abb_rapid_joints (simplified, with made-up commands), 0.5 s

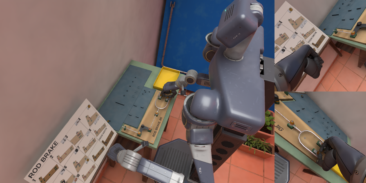R joints 5 -46 -7 131 1 -49 -9, 263 -164 24, 0 0 -100, 99 12 0, 0, tips 17 35 106, 19 56 108, 7 44 72, -10 41 64, -21 41 57. L joints -66 -50 77 111 66 -60 -29, 361 338 66, 0 0 -100, -90 43 1, 0, tips 21 -44 80, 18 -47 124, 6 -44 74, -10 -40 66, -22 -39 60. Torso joints 657. Base. Camera 138 635 1005, 26 -59 -76, -92 -39 0
T_ROB_R: MoveAbsJ [5.5,-45.9,-6.9,130.7,0.8,-48.5,-9.2], v10, fine, tool0;
T_ROB_R: g_MoveTo 0.0;
T_ROB_R: Set_thumb [16.9,35.3,106.0];
T_ROB_R: Set_index [19.2,55.5,108.4];
T_ROB_R: Set_middle [6.5,44.2,71.8];
T_ROB_R: Set_ring [-9.7,41.0,64.3];
T_ROB_R: Set_little [-21.2,40.6,57.0];
T_ROB_L: MoveAbsJ [-66.0,-50.3,76.5,110.6,65.6,-60.4,-29.4], v10, fine, tool0;
T_ROB_L: g_MoveTo 0.0;
T_ROB_L: Set_thumb [21.0,-44.3,80.2];
T_ROB_L: Set_index [17.7,-47.0,124.3];
T_ROB_L: Set_middle [5.8,-43.6,74.3];
T_ROB_L: Set_ring [-9.9,-40.2,66.2];
T_ROB_L: Set_little [-22.2,-38.5,59.7];
Set_torso [657.4];
Set_base [0.0,0.0,0.0];

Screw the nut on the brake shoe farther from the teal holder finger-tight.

T_ROB_R: MoveAbsJ [5.5,-45.9,-7.0,130.6,0.6,-48.4,-9.1], v10, fine, tool0;
T_ROB_R: g_MoveTo 5.1;
T_ROB_R: Set_thumb [15.4,32.1,105.8];
T_ROB_R: Set_index [21.5,60.6,108.3];
T_ROB_R: Set_ring [-9.7,41.0,64.5];
T_ROB_R: Set_little [-21.2,40.6,56.5];
T_ROB_L: Set_thumb [20.9,-44.1,80.4];
T_ROB_L: Set_index [17.6,-47.6,124.8];
T_ROB_L: Set_middle [5.8,-43.5,74.2];
T_ROB_L: Set_little [-21.9,-38.5,59.9];
Set_base [-0.2,-0.2,0.0];
